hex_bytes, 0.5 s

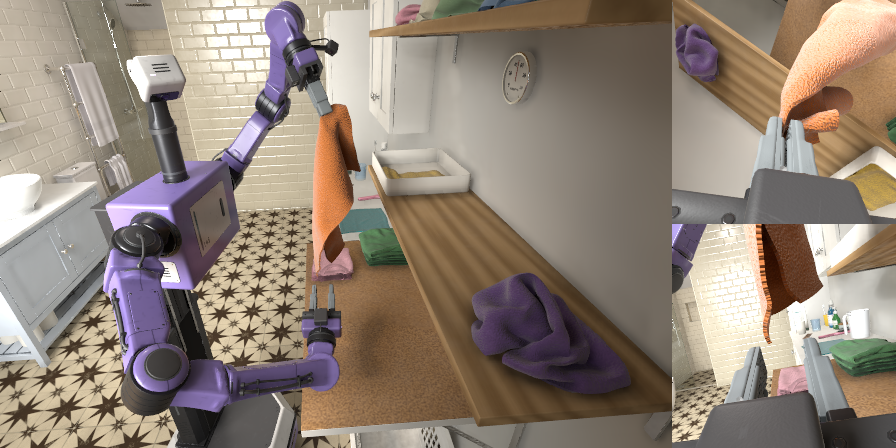R -55 589 725, 1 -30 95, 100 0 -1, 34. L -31 142 819, 39 85 -36, -22 47 86, 6. Base. Camera 1647, -2 47 88, 100 3 0

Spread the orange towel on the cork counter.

846770A799038B5861A31800800800800800800F29800800800
